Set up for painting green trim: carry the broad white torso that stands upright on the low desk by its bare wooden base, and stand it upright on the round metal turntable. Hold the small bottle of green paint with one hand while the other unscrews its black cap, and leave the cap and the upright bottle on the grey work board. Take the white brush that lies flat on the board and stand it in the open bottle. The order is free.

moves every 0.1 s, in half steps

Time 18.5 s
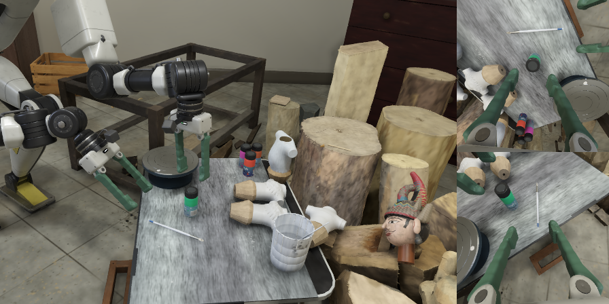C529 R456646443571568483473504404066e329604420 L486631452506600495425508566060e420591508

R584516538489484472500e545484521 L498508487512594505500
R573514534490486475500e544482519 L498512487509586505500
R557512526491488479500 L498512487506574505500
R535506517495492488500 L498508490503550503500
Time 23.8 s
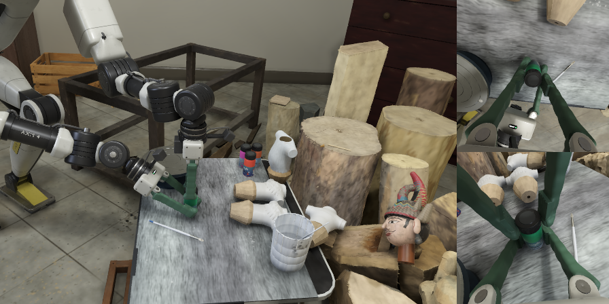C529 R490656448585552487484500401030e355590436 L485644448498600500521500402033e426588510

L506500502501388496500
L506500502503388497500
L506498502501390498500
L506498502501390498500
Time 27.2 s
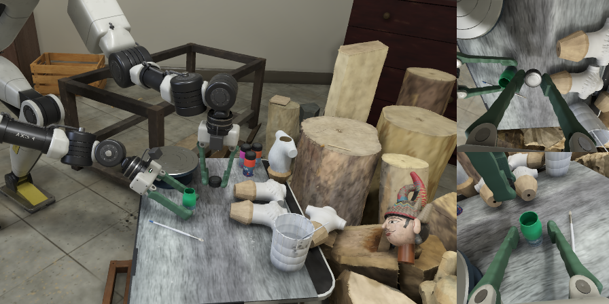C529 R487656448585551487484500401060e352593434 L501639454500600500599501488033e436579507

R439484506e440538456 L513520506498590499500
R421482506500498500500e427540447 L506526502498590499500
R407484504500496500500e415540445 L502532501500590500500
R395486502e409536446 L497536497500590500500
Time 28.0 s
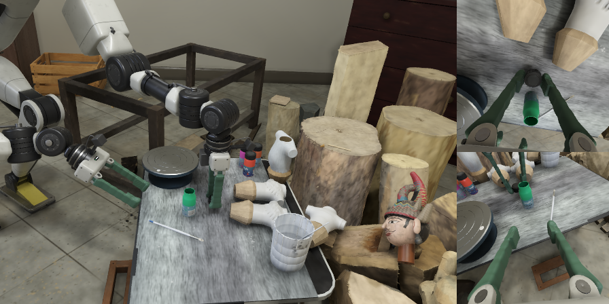C529 R452649450585551490489500401060e321606415 L501656454500600500519500402033e433584510

R490500499500500500500 L497540500500512500500
R500500500 L500524500
L500512500
hold
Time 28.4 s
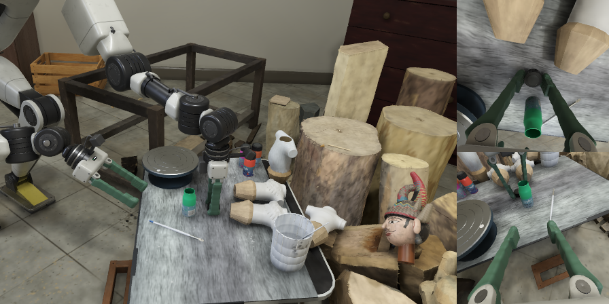C529 R451650450585552490488500401060e320606415 L501660454500600500517500401033e433584510

L500500500500500500516
hold
hold
hold
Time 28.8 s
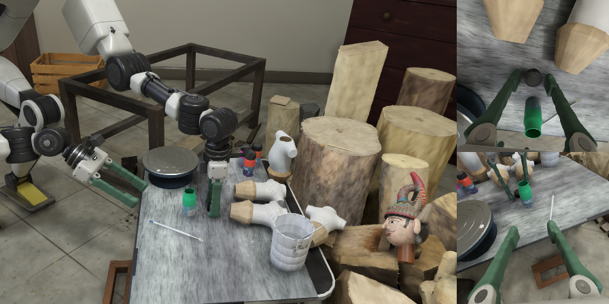C529 R452650450585552490488500401060e320606415 L501660454500600500517500401049e433584510

hold
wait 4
L500490500
L501476498500504500500
L502462491500518497500
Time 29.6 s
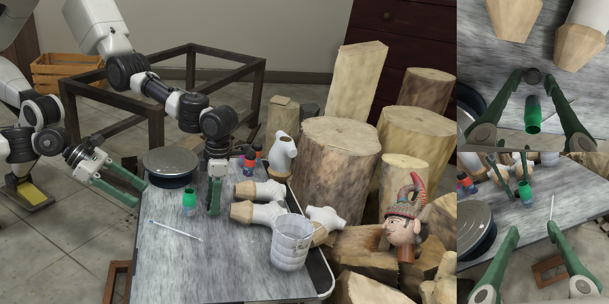C529 R452650450585552490488500401060e320606415 L501658454500600500515500401049e433584510

L504454480498536496513
L503456466498560496500
L500462457498578493500
L491472458500586494500
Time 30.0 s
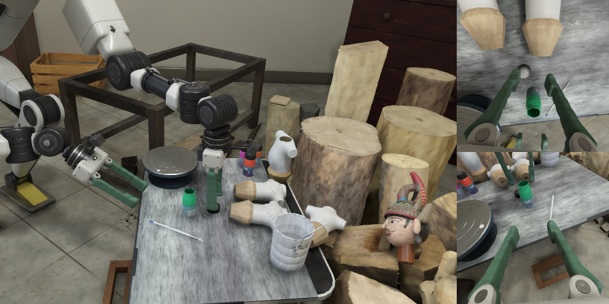C529 R452650450585552490488500401060e320606415 L501649447504600498474499403057e433582509

L483482462500590494500
L475490465501590496500
L465498473503592497500
L457502479503592500500
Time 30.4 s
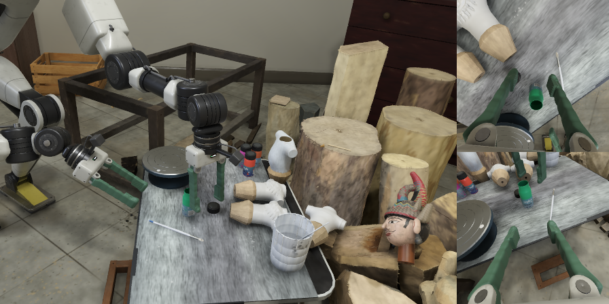C529 R452650450585552490488500401060e320606415 L496646440505600496419502441062e433582507

L448510484504590501500
L440516487504590501500
L436522492503590503500
L439522497503580505500
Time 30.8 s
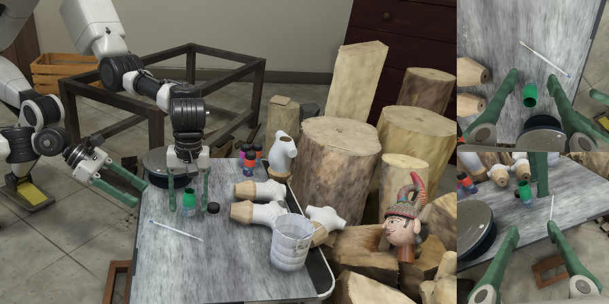C529 R452650450585552490488500401060e320606415 L485648438503600497400503497062e428585507

L448520500503566505500
L466512500502540504500
L482508500500518503500
hold
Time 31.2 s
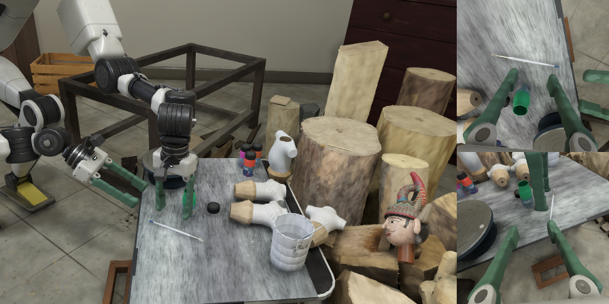C529 R452650450585552490488500401060e320606415 L476652437499600498408500539062e426586506

hold
hold
L500500500500500500500
hold
L500508500
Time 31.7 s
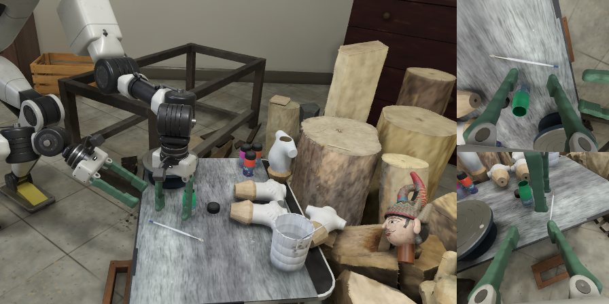C529 R452650450585552490488500401060e320606415 L475652437499600498408500539062e426586506

L502518501
L502528501
L500534500
L500528497
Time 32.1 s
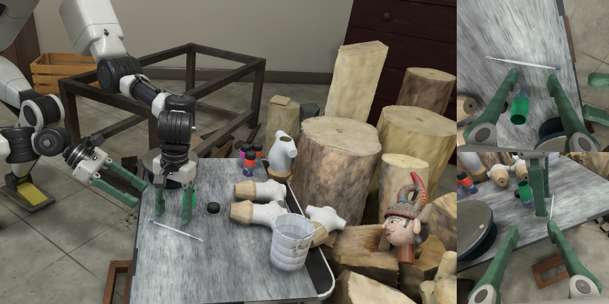C529 R452650450585552490488500401060e320606415 L475658437499600498408500539062e427586507

L498520496
L496510489500508500500
L494504482500516500500
L492500475501528498500
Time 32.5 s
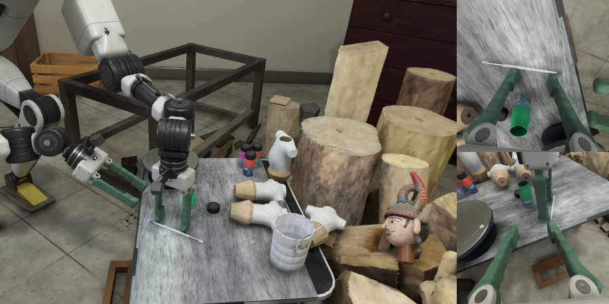C529 R452650450585552490488500401060e320606415 L475661435499600498410500544062e429584506

L488500471501538498500
L483500467500540500500
L479500466500532500500
L475500465500518500500
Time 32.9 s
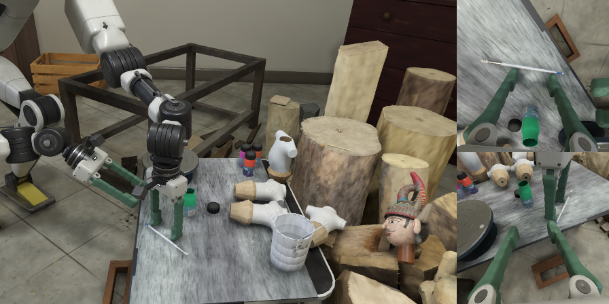C529 R452650450585552490488500401060e320606415 L471661429499600499425500566062e431578501

L469500465500502500500
L466500468499484502500
L468500470499470502500
L472500471497462500500
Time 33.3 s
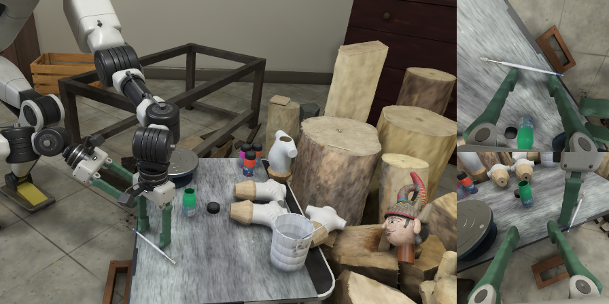C529 R452650450585552490488500401060e320606415 L465661422499600499420500559062e428576497

L477500475497460500500
L481500479499462502500
L484500481499464502500
L489500485498468499500
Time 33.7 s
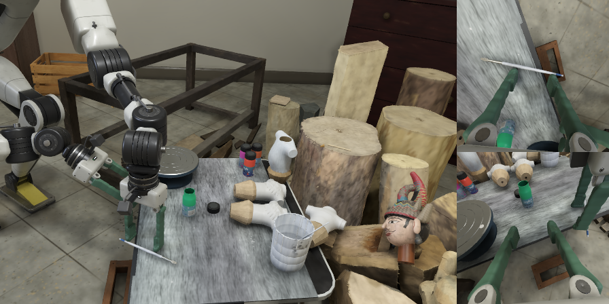C529 R452650450585552490488500401060e320606415 L461661417498600497407499537062e424578495

L492500488498474499500
L495496493500480500500
L497492500500484500500
L499488504500490500500
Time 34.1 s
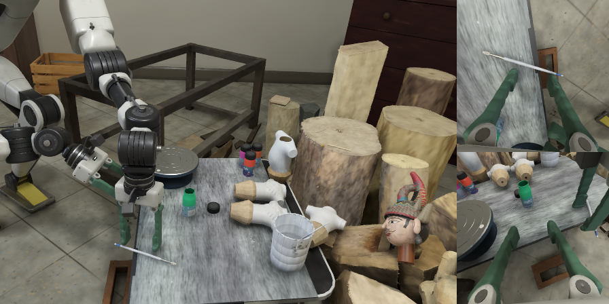C529 R452650450585552490488500401060e320606415 L459660415499600497402500518062e421579495

L500490506
L502494504
hold
hold
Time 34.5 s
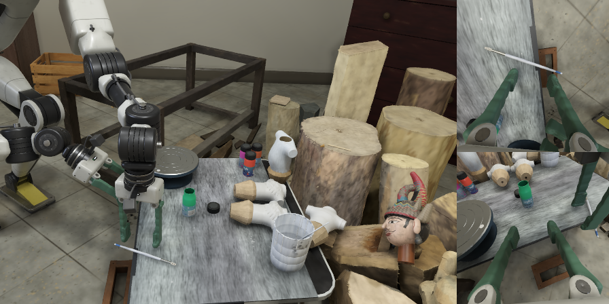C529 R452650450585552490488500401060e320606415 L459658416499600497401500516062e421580495

hold
L499496502501504498500
L497492500502512494460
L494492498505532488460
L491492495509552484460
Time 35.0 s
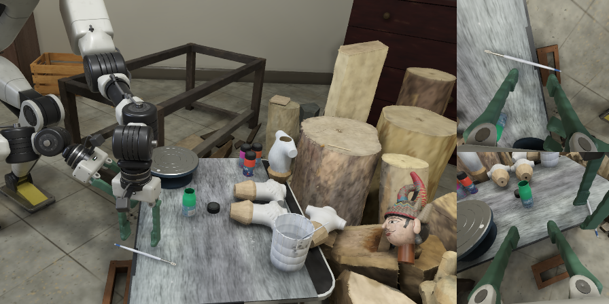C529 R452650450585552490488500401060e320606415 L458657416504600498404504528056e421581496

L488496495511568478460
L487500494512576476472
L484502494514578475500
L487500491512578474500
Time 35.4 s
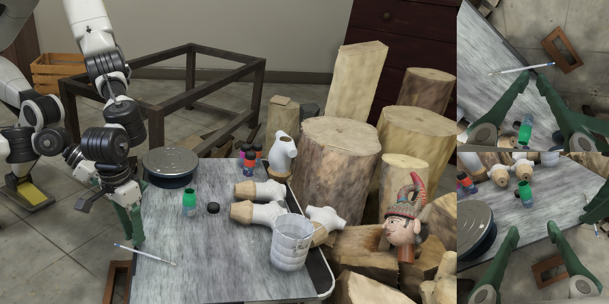C529 R452650450585552490488500401060e320606415 L456656415522598500434514574015e422581496

L485500493512578474500
L487500491512578476500
L487500491512578476500
L487502491512576476500
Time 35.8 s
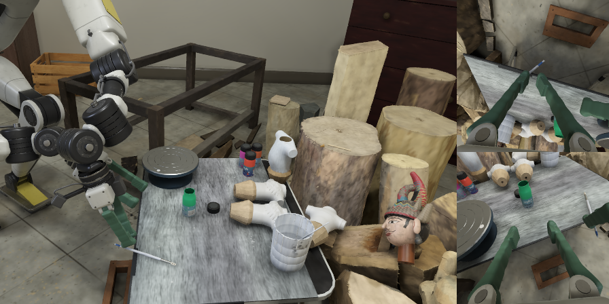C529 R452650450585552490488500401060e320606415 L453656413539592491490514599015e426581501

L485508493511566478500
L490514494509552484500
L494520495505532491500
L498524499503514497500
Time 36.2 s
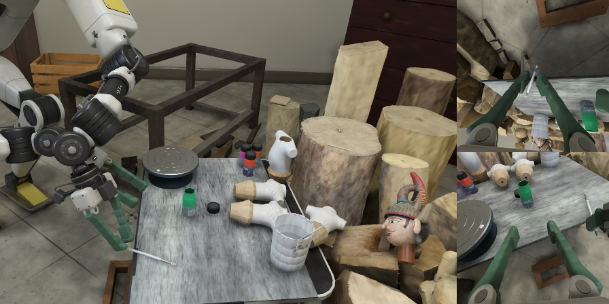C529 R452650450585552490488500401060e320606415 L450659412545587481530506595015e433579504

L498518499500504500500
L498510499
L500504500
L500502500500500500485
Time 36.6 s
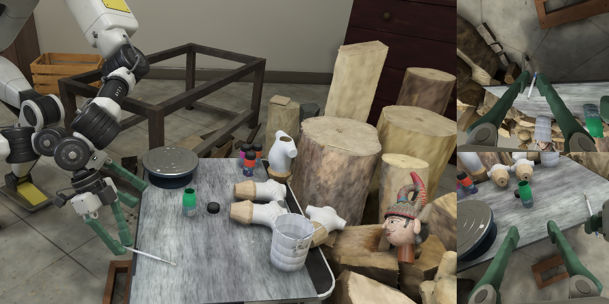C529 R452650450585552490488500401060e320606415 L450662411545587480532506595015e433579504

hold
hold
hold
hold
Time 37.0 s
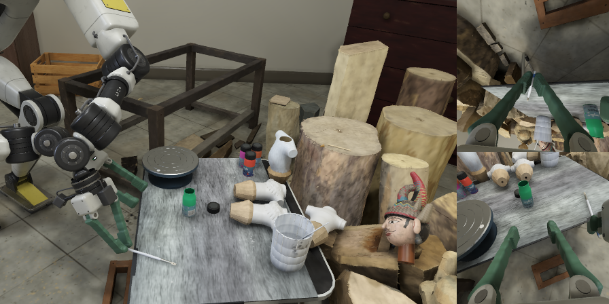C529 R452650450585552490488500401060e320606415 L450662411545587480532505595003e433579504

hold
hold
hold
hold
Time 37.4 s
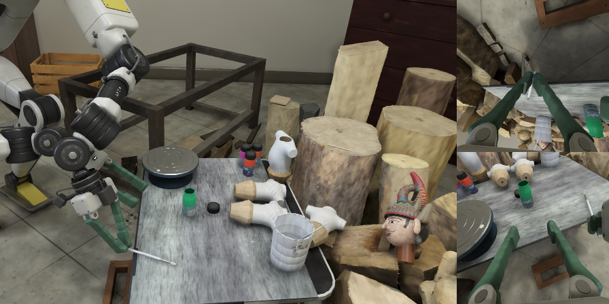C529 R452650450585552490488500401060e320606415 L450662411545587480532506595001e433579504

hold
L500498500
L500488500
L499474502
L503456503499498502500
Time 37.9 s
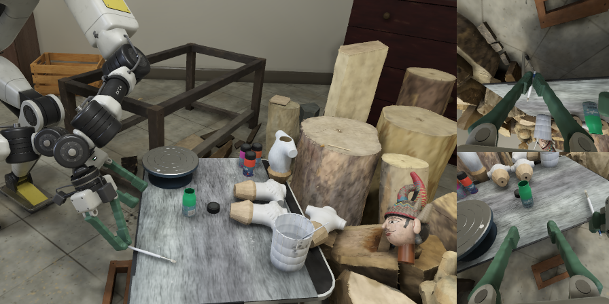C529 R452650450585552490488500401060e320606415 L450659411545587480532506595001e433579504

L506440505493496505500
L520434517478486510500
L533436529463476518500
L547442541448468529500
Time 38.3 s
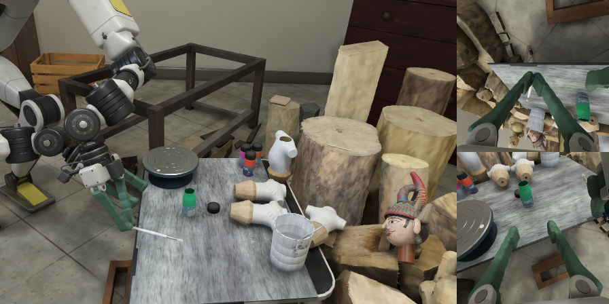C529 R452650450585552490488500401060e320606415 L454646415540587470522523595001e437584516

L555442547439464537500e544528649
L555440550438464544500e531524651
L553436549440466548500
L549436547444468552500
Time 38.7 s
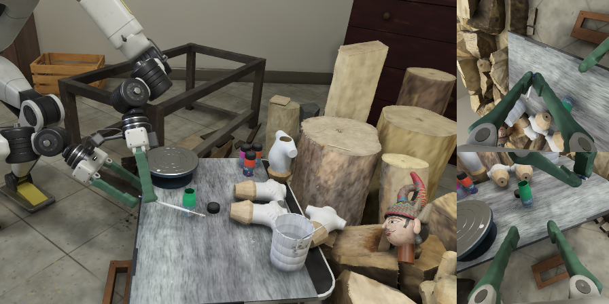C529 R451650450585552490488500401060e320606415 L464635424528580446489558581001e443589545

R500500500 L547436546449470556500
L544438544455470561500
L540440542459470565500
L537440543465468568500
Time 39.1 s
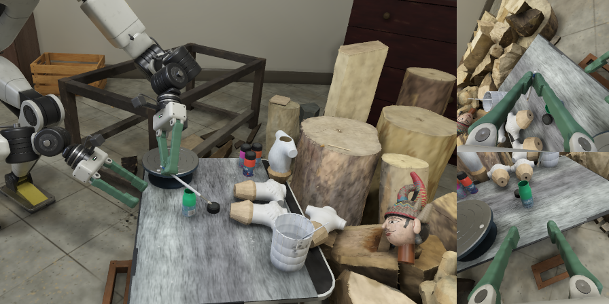C529 R452650450585552490488500401060e320606415 L475619435510563423440565546001e441591561

L536438541470466569500
L533438539477464570500
L528444535484462571500
L523452528489462565500
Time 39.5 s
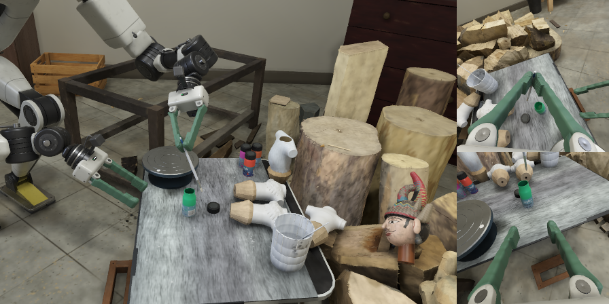C529 R452650450585552490488500401060e320606415 L482606443503551414406529515001e441591567

L519464524493466554500
L513484516497478537500
L506502508499490520500
L503506503499496507500
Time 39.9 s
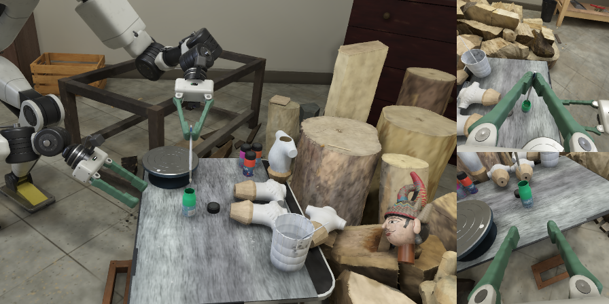C529 R451650450585552490488500401060e320606415 L485602447503549413400501497001e441591567

hold
hold
L500510500
L500522500
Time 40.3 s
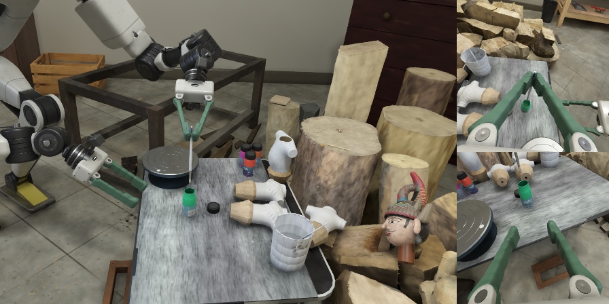C529 R451650450585552490488500401060e320606415 L485603447503549413400500496001e440592567

L500538500
L500554500
L500564500498498499500
L500568500
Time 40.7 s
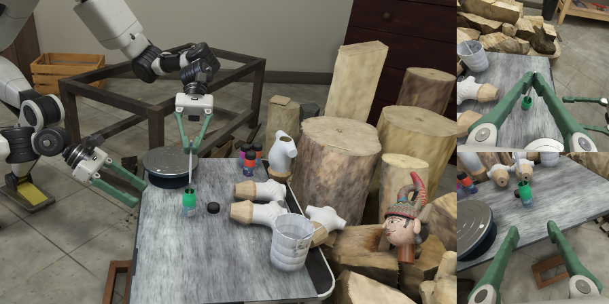C529 R451650450585552490488500401060e320606415 L485614447503549413400500496001e436595568

L500562500
L500554500
L500538500
L500524500
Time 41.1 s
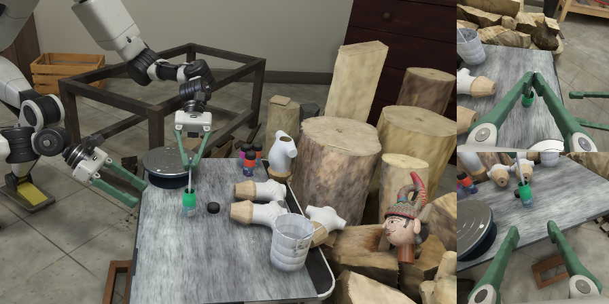C529 R452650450585552490488500401060e320606415 L485625447504548412400500496001e432597568

hold
hold
L500500500
hold
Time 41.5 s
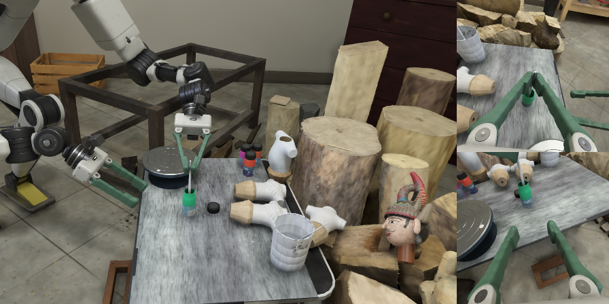C529 R452650450585552490488500401060e320606415 L485627447504548413400501496001e432598568

L500500500500500500534
hold
hold
hold
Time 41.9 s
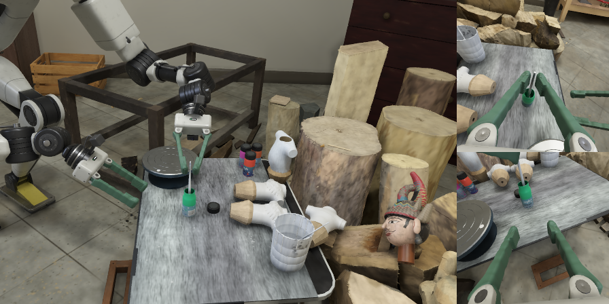C529 R452650450585552490488500401060e320606415 L485627447504548413400501496018e432598568

hold
hold
hold
hold
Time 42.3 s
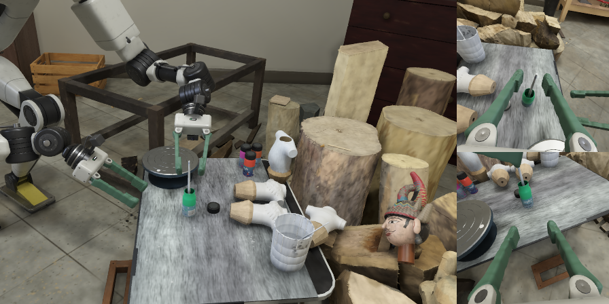C529 R452650450585552490488500401060e320606415 L485627447504548413400501496040e432598568

hold
hold
L500500503
L499494510
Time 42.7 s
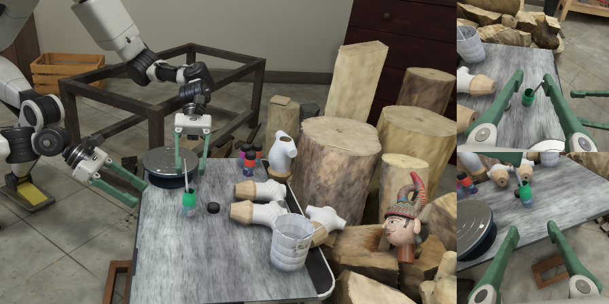C529 R452650450585552490488500401060e320606415 L485627447504548413400501496040e432598568

L499486520500502500500
L503476537503504497500
L509470550505506491540
L527474552511516478540
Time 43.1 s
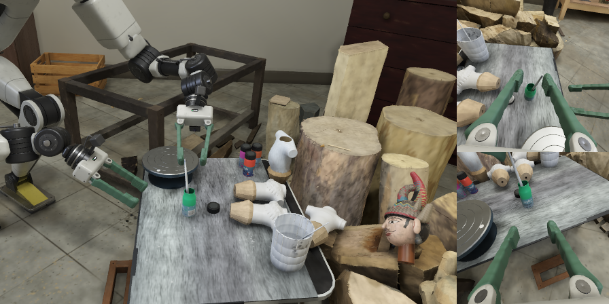C529 R452650450585552490488500401060e320606415 L486622455504550413400504498040e434595574

L547484546521526463540
L567494542532532451540
L575502541538536443538
L580508542545534441500
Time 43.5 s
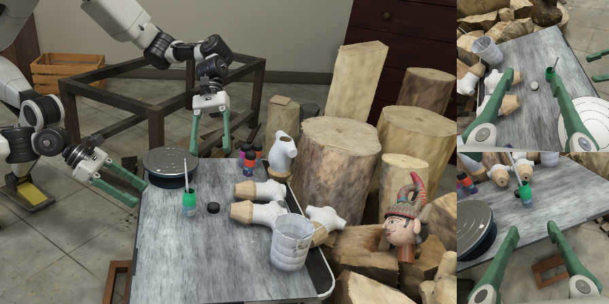C529 R451650450585552490488500401060e320606415 L498620464505565425409535524086e448582577

L581512544551530441500
L581516546555528445500
L580518551559526447500
L578522554562522450500
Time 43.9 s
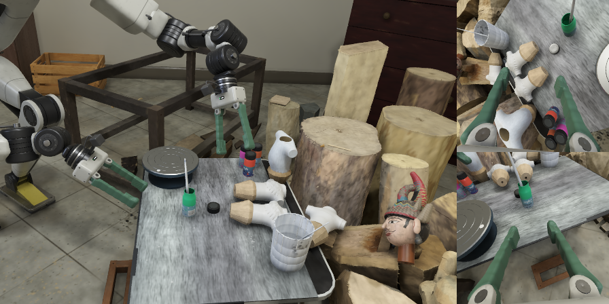C529 R452650450585552490488500401060e320606415 L516624474523584452438551559096e460570572

L575524554566522454500
L573526553569522457500
L572528554571522461500
L565534553568520467500
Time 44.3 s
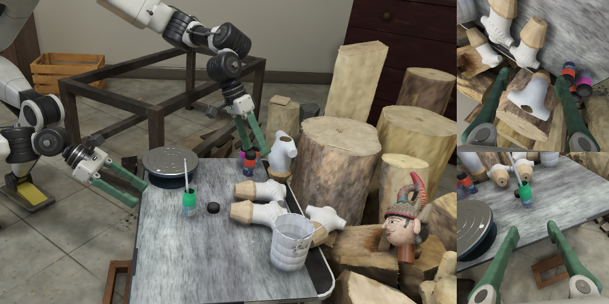C529 R452650450585552490488500401060e320606415 L533629486547588489465529589096e465562561

L562536548563518473500
L551538536545514481500
L539534523526508488500
L522526511
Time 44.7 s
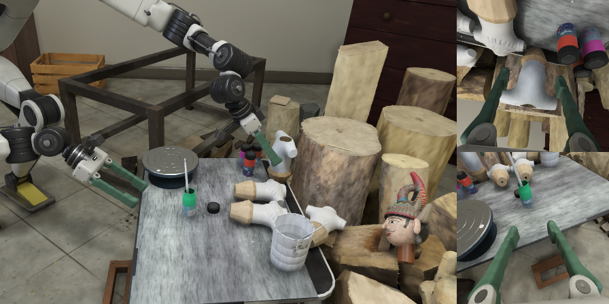C529 R452650450585552490488500401060e320606415 L543635494559580512477502597096e467560553

R500500500 L510516501
L501508498498500499500
hold
hold
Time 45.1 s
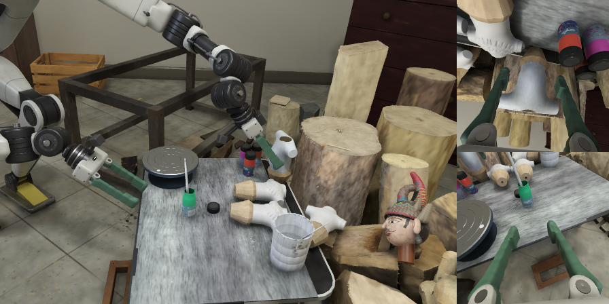C529 R451650450585552490488500401060e320606415 L545638495560579514478500598096e467560552

L500500500
hold
L504506501
L509514502
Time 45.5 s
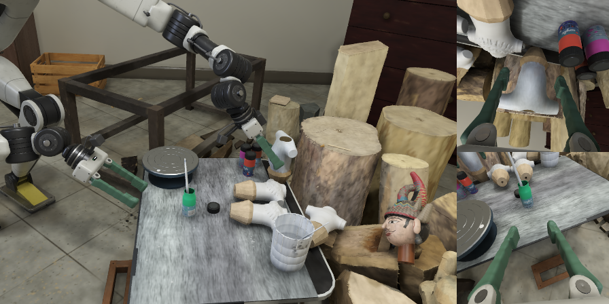C529 R451650450585552490488500401060e320606415 L546638495560579513478500598096e467560552

L514528502
L519538503
L523542504
L523542504
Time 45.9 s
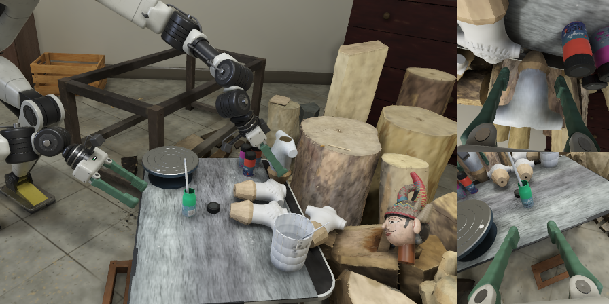C529 R451650450585552490488500401060e320606415 L550646495560579514478500597096e466561549

L522542505
L522542505
L519536506
L514526502
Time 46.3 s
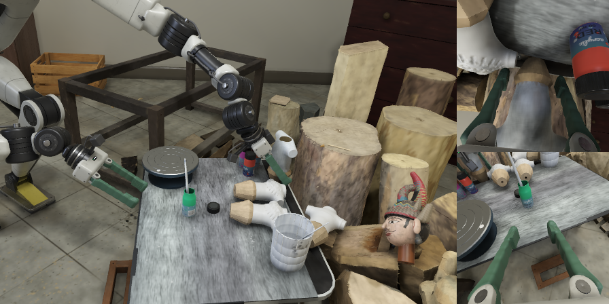C529 R452650450585552490488500401060e320606415 L555655497560579514478500597096e465562543

L509514502
hold
hold
L499500502500500500464
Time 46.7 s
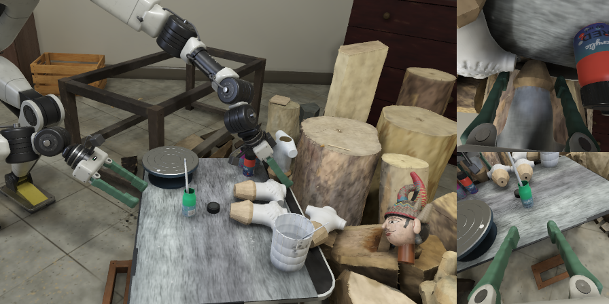C529 R452650450585552490488500401060e320606415 L556657497560579513478500598096e464563542

hold
L500500500
hold
hold
